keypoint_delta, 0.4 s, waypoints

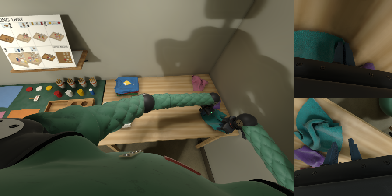R 511 785 274, -8 97 21, -72 9 -69, 29. L 467 882 422, 4 100 -8, -36 8 93, 4. Base. Camera 1678, -1 83 55, 100 1 0

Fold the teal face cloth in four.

R500500500 L485492496496500498493502507 B500500500
